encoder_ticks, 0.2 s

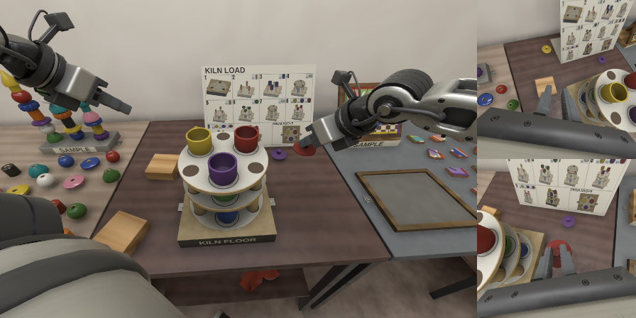R joints 99 14 -101 86 -90 46 15, 518 96 189, 31 53 -79, 87 -50 0, 15. L joints 121 122 -87 131 -91 84 11, 301 467 276, 64 3 -77, 5 -100 0, 19. Torso joints 374. Base. Head 32 42. Camera 111 44 473, 63 39 -68, 53 -85 0
3174,2209,903,3028,1027,2566,2216,15,3423,3437,1063,3536,1013,3002,2176,19,374,0,0,2048,2410,2531

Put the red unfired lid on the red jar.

3225,2182,937,3037,1052,2613,2255,9,3423,3437,1064,3536,1014,3002,2176,19,374,0,0,2048,2410,2530
